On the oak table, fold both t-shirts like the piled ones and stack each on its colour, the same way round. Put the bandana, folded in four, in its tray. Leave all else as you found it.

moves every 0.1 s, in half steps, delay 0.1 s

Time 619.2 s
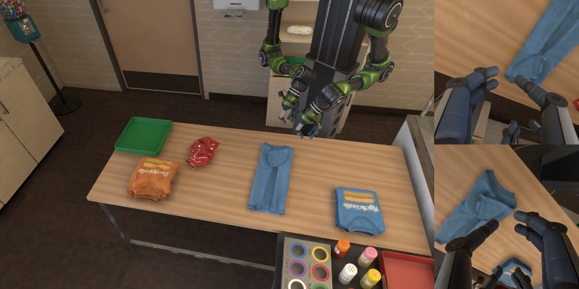C547 R572744514499600499581501558023t500479645i512519647m488519646e560709604 L588744486500600500401500485024t500521646i512480647m488480647e674696541

R500498502
hold
hold
B501496506
B502490516
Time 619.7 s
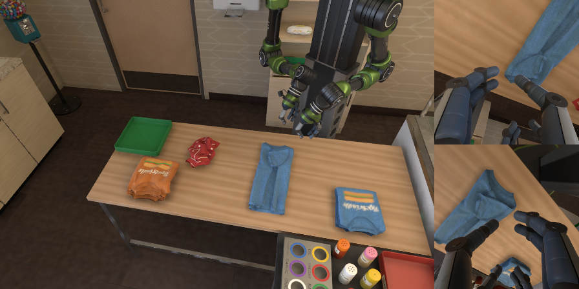C547 R572744514499600500581501559023t500479645i512519647m488519646e559709604 L589744486500600500401500484024t500521646i512480647m488480647e674696541

B504482527
B506475538
R494500505500500498500 B509468548
B511463557
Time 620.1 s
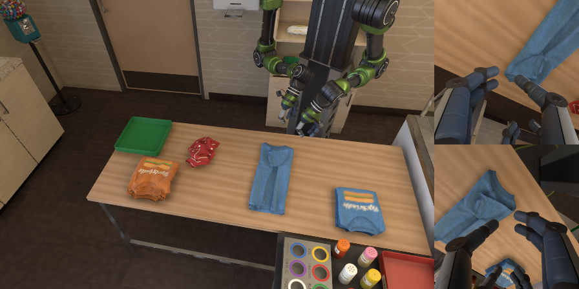C547 R570744515499600500574501567023t500479645i512519647m488519646e547709604 L589744490499600500403499474024t500521646i512480647m488480647e668696553

B512458564
B513454571
B514451575
L498500500 B515450578
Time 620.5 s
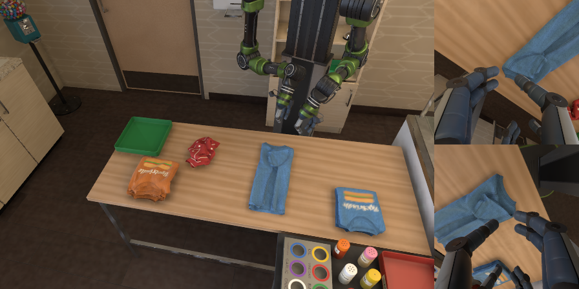C547 R564744517500600500561500579023t500479645i512519647m488519646e530709601 L588744496500600500410499457024t500521646i512480647m488480647e657696570

B515449580
B515449580
B515450577
B514453573
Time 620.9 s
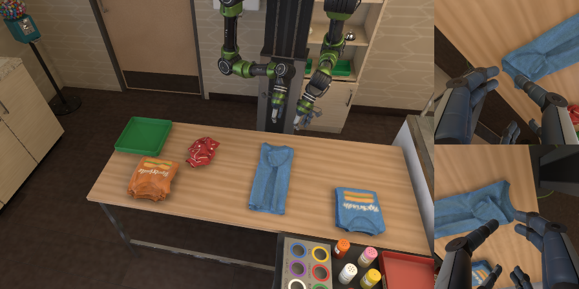C547 R557744518500600500540500591023t500479645i512519647m488519646e505709591 L585744503500600499422500437024t500521646i512480647m488480647e635696591

B513456568
B511460562
R502500500 B510465554
B508472544
